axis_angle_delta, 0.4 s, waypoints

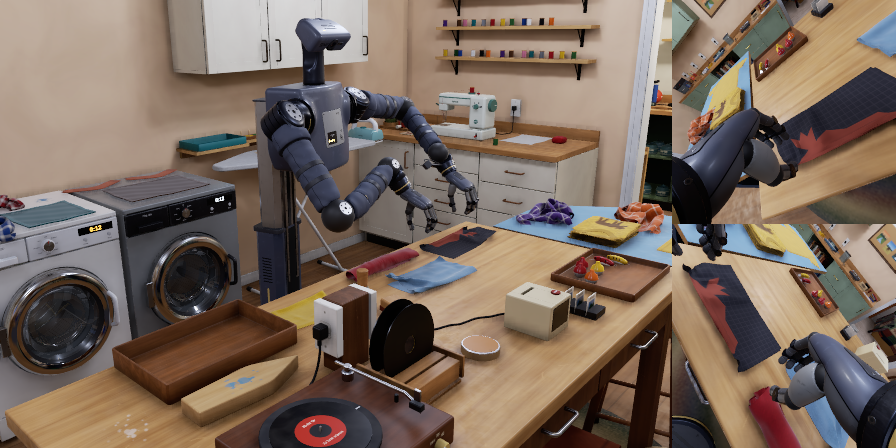R 405 53 97, -1 1 -100, 97 25 -1, 36, tips 15 21 124, 21 72 125, 4 73 126, -13 73 121, -28 75 109. L 458 319 92, 4 -2 -100, -97 22 -4, 36, tips 15 -21 124, 21 -73 125, 4 -72 125, -13 -73 122, -28 -75 109. Base. Camera 1099 -1813 734, -45 84 -30, 88 47 -2

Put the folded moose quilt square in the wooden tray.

right position: -0.7 7.5 -1.6; rotation: -0.02 0.00 -1.00 26.6; gripper: 3.7; thumb: 0.0 0.0 0.0; index: 0.0 0.0 0.0; middle: 0.0 0.1 0.0; ring: 0.0 0.0 0.0; little: 0.0 0.0 0.0
left position: -0.8 3.8 -1.2; rotation: 0.48 0.85 0.21 2.3; gripper: 3.7; thumb: 0.0 0.0 0.0; index: 0.0 0.0 0.0; middle: 0.0 0.0 0.0; ring: 0.0 0.0 0.0; little: 0.0 0.0 0.0
base: 0.0 0.0 0.0
